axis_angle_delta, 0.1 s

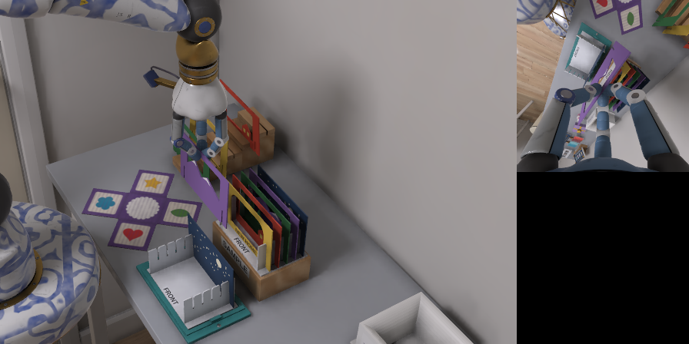R 419 66 1055, 2 -1 -100, 94 34 1, 0, tips 0 -10 146, 6 4 146, -5 3 146. Base. Camera 267 -954 1888, 18 74 -65, 98 -21 4

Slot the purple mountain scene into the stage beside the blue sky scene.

position: -1.1 -3.3 -3.4; rotation: -0.78 0.55 0.30 0.7; thumb: 0.0 1.0 -0.5; index: -1.3 -0.7 -0.8; middle: 1.4 -0.8 -1.0
base: 0.0 0.0 0.0
